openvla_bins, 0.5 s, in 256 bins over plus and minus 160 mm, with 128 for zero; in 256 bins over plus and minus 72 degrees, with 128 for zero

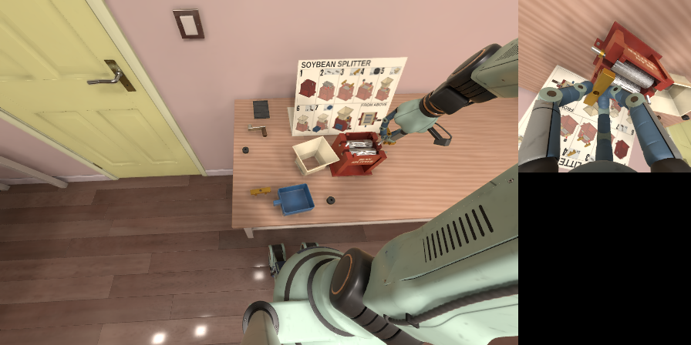R 412 -126 563, -1 21 98, -100 5 -2, 10, tips 0 -27 146, 6 1 147, -5 1 147. Base. Camera 620, 0 -46 -89

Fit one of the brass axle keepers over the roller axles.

128 140 149 128 126 129 21 128 128 128 128 128 128 128 128 128 128 128 128
